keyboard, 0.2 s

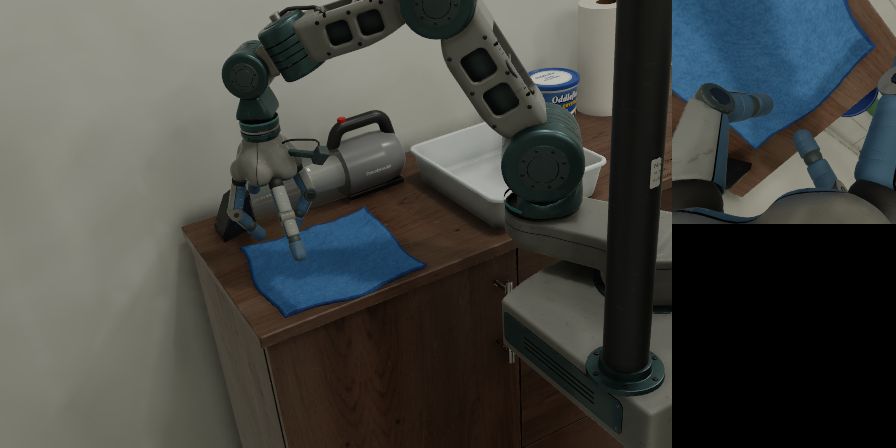R -176 605 1111, -3 100 0, -93 -2 -35, 36, tips 0 -28 157, 124 0 138, 0 27 157, -124 0 138. Camera 694, -6 48 87, 99 13 0

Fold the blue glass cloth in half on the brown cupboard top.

> a20 f14 s10 q2
